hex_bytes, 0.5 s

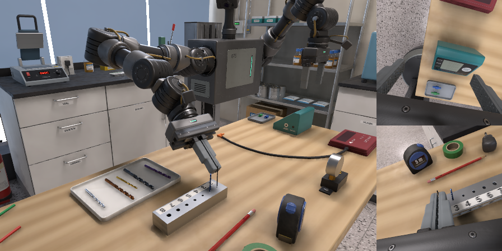R 55 272 489, 47 56 -68, -83 2 -55, 1. L 437 174 917, 0 100 0, -73 0 -69, 110. Camera 1192, 0 35 94, 100 -1 0

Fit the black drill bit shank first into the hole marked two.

7D780081B7F28057C6F998007FF800800800800000
